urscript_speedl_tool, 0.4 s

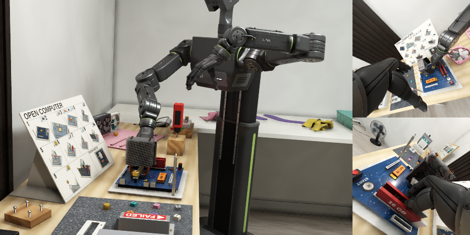R -80 450 1407, 0 100 -7, -9 -7 -99, 3, tips 14 31 104, 20 46 106, 6 46 105, -9 34 48, -17 32 45. L 101 163 1345, 0 100 0, 97 0 23, 81, tips 13 10 103, 18 -89 104, 3 -90 105, -11 -90 102, -24 -88 86. Base. Camera 513, 1 20 98, 100 -6 0

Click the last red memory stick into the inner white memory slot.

speedl(in_tool([0.001, -0.002, -0.001, -0.01, -0.01, 0.00]), a=5) # right
rq_move(216) # right
set_thumb([0.001, -0.012, 0.001]) # right
set_index([0.000, 0.015, 0.000]) # right
set_middle([0.001, 0.016, 0.002]) # right
set_ring([0.001, -0.001, 0.006]) # right
set_little([0.000, 0.000, 0.000]) # right
speedl(in_tool([0.001, 0.001, -0.001, 0.00, 0.00, 0.00]), a=5) # left
rq_move(0) # left
set_thumb([0.000, 0.000, 0.000]) # left
set_index([0.000, 0.000, 0.000]) # left
set_middle([0.000, 0.000, 0.000]) # left
set_ring([0.000, 0.000, 0.000]) # left
set_little([0.000, 0.000, 0.000]) # left
set_base([0.000, 0.000, 0.000])
